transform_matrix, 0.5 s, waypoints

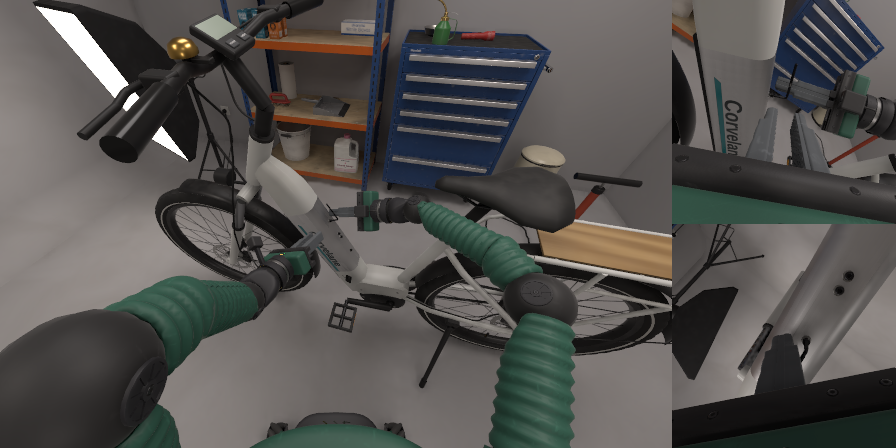R 719 6 697, 42 81 -42, -68 -3 -74, 0. L 587 58 725, 86 -43 -27, -29 -85 45, 18. Base. Head 0 44. Camera 116 -1 1235, 72 0 -70, 0 -100 0
right matrix: 0.604 -0.677 0.421 0.719 -0.591 -0.026 0.807 0.006 -0.535 -0.736 -0.415 0.697; gripper: 0.000
left matrix: 0.416 -0.285 0.863 0.587 0.309 -0.849 -0.429 0.058 0.855 0.445 -0.265 0.725; gripper: 0.018
base: 0.000 0.000 0.000
head: 0.001 0.769

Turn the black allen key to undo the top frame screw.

right matrix: 0.621 -0.740 0.259 0.679 -0.408 -0.023 0.913 0.013 -0.669 -0.673 -0.316 0.685
left matrix: 0.416 -0.285 0.864 0.587 0.308 -0.849 -0.428 0.058 0.856 0.444 -0.266 0.725
head: 0.000 0.769
